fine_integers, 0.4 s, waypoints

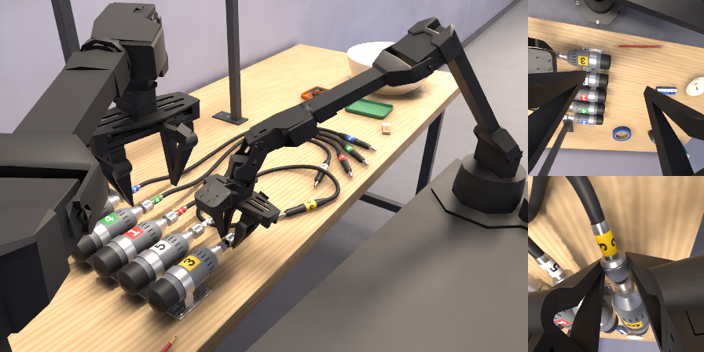R 364 -2 45, 13 24 -96, -98 -9 -16, 24. L 303 186 284, 1 4 -100, 0 100 4, 66. Camera -145 470 613, 57 -63 -53, -75 -66 0
36425,-243,4525,-21296,19163,923,2382,30313,18601,28411,-9,31293,634,6600

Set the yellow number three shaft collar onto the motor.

36255,-79,4626,-20373,18046,-821,1381,30328,18590,28391,-10,31283,613,6600
